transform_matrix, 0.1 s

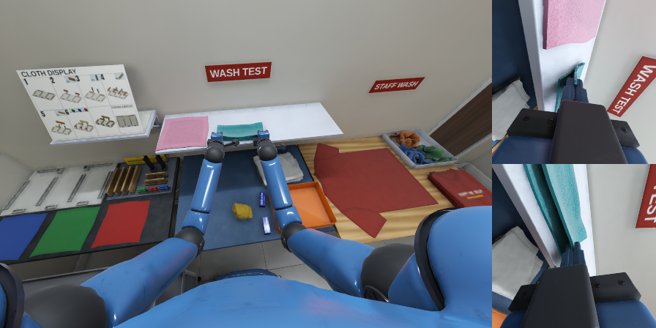R 738 -150 1187, 93 -4 -37, 37 -2 93, 3. L 750 60 1186, 93 -5 -37, 37 -2 93, 6. Base. Head -6 52. Camera 106 -8 1761, 61 -7 -79, -11 -99 0
right matrix: 0.043 0.372 0.927 0.738 0.999 -0.015 -0.040 -0.150 -0.001 0.928 -0.372 1.187; gripper: 0.003
left matrix: 0.058 0.370 0.927 0.750 0.998 -0.022 -0.054 0.060 0.000 0.929 -0.371 1.186; gripper: 0.006
base: 0.000 0.000 0.000
head: -0.106 0.906

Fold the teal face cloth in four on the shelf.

right matrix: 0.035 0.371 0.928 0.738 0.999 -0.018 -0.030 -0.151 0.006 0.929 -0.371 1.190; gripper: 0.021
left matrix: 0.058 0.377 0.924 0.749 0.998 -0.029 -0.051 0.059 0.007 0.926 -0.378 1.189; gripper: 0.021
head: -0.105 0.908
